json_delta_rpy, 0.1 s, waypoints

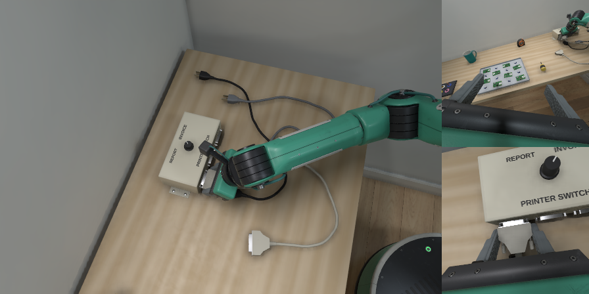R 541 -706 29, 33 -39 -86, -76 -66 0, 54. L 514 74 340, 52 -76 -39, -85 -41 -35, 110. Camera 642 -414 875, -18 -39 -90, -85 52 -5

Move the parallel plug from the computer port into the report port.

{"right": {"position": {"x": 3.8, "y": -2.2, "z": 0.0}, "rotation": {"roll": -1.3, "pitch": -1.4, "yaw": 0.2}, "grip": 0.40}, "left": {"position": {"x": 1.1, "y": -0.9, "z": 0.3}, "rotation": {"roll": 0.1, "pitch": 0.0, "yaw": 0.0}}}
